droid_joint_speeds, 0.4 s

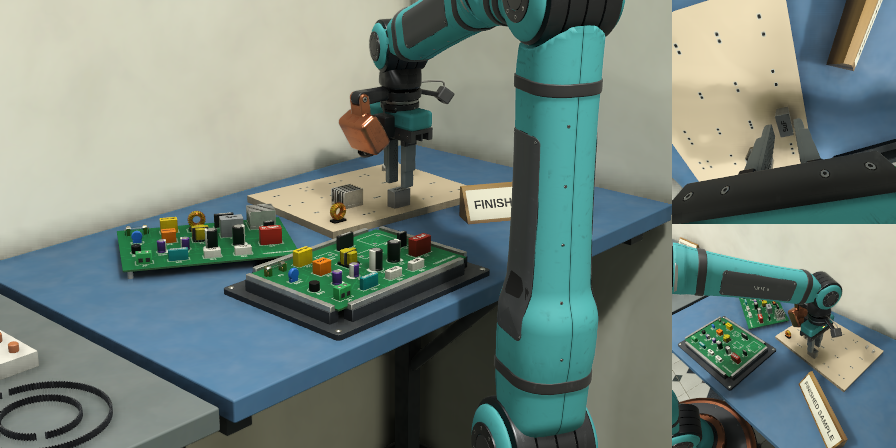R joints 33 -6 116 0 69 -111, 495 -280 61, 0 0 -100, -98 21 0, 28. Base. Camera -585 1161 601, 61 -72 -33, -77 -64 -1

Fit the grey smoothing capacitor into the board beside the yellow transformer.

[0.00, 0.01, 0.02, 0.00, -0.02, 0.00, 0.75, 0.000, 0.000, 0.000]
